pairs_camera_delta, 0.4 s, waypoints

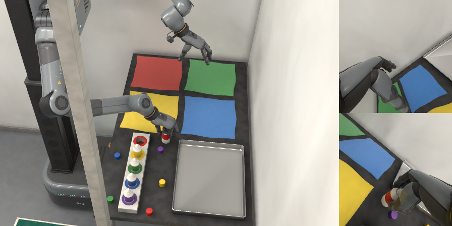R -14 86 1837, -1 68 74, 100 7 -5, 30, tips 17 22 124, 26 69 124, 6 68 124, -13 41 58. L 105 -227 1770, -2 68 74, -100 -8 4, 96, tips 17 13 122, 29 -106 123, 6 -107 125, -18 -107 121. Base. Camera 1492, 2 -68 -74

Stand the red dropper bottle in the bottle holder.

R: position x=-41 y=-24 z=-31 rotation rx=+0.0 ry=-0.6 rz=+0.3 grip=-14 thumb thumb_x=+1 thumb_y=+14 thumb_z=-3 index index_x=-1 index_y=-7 index_z=-2 middle middle_x=+0 middle_y=-6 middle_z=-3 ring ring_x=+0 ring_y=+1 ring_z=-2 | L: position x=+0 y=+0 z=+0
